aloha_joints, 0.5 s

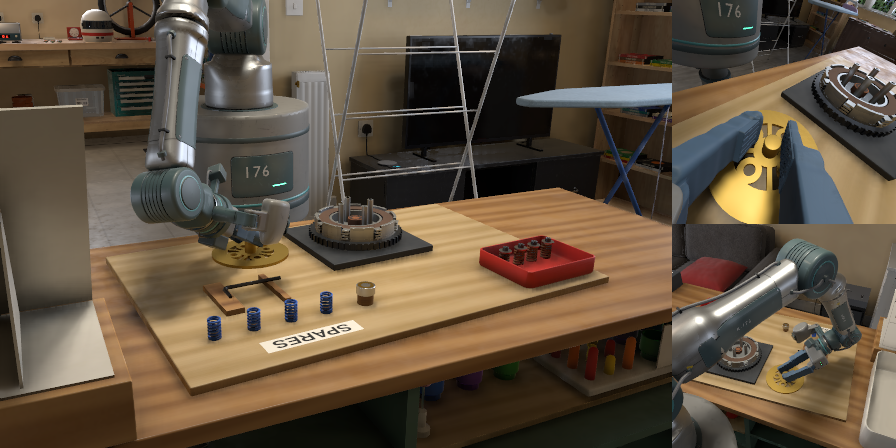R joints 31 71 77 23 89 14, 457 -143 45, -47 73 -50, 84 54 -1, 26. Torso joints 249. Base. Camera 1462 -563 431, -82 47 -32, 49 87 1
[0.538, 1.239, 1.345, 0.394, 1.550, 0.245, 0.29, 0.249, 0.000, 0.000, 0.000]

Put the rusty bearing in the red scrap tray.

[0.534, 1.226, 1.351, 0.397, 1.554, 0.249, 0.29, 0.249, 0.000, 0.000, 0.000]
